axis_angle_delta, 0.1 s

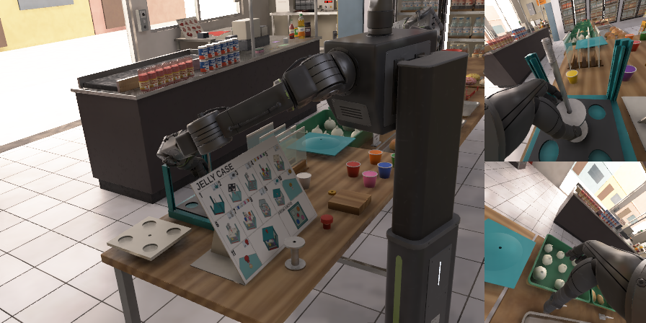R 571 -581 293, -1 0 -100, 100 0 -1, 81, tips 13 -10 103, 18 89 104, 3 90 105, -11 90 102, -24 88 86. L 520 277 120, -32 -33 -89, -71 70 -1, 36, tips 13 -7 105, 13 -72 105, 5 -38 53, -9 -36 47, -18 -35 43. Base. Camera -721 1066 763, 74 -56 -37, -62 -78 -8

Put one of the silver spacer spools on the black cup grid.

right position: 0.0 0.0 0.0
left position: 0.0 0.0 -0.2; rotation: 0.83 -0.56 0.06 0.2; gripper: 2.0; thumb: 0.0 -1.0 0.0; index: 0.1 1.1 0.0; middle: 0.0 0.0 0.0; ring: 0.0 0.0 0.0; little: 0.0 0.0 0.0
base: 0.0 0.0 0.0
